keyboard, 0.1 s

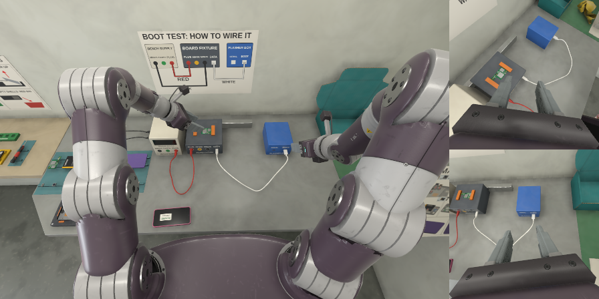R 266 587 434, -14 78 61, 97 -1 23, 49. L -107 600 548, 57 77 29, 45 0 -89, 50. Base. Head -3 54. Camera 844, 0 81 58, 100 0 0

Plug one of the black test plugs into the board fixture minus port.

R> d1 L> d1 B 5 28 0.0
